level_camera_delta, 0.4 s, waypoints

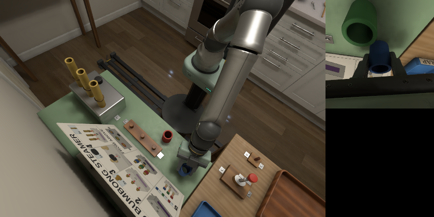R 163 666 103, -16 89 -42, 93 0 -36, 41. Camera 713, 10 87 49, 99 -11 0

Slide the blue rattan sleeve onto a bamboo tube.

R463413527499500500490
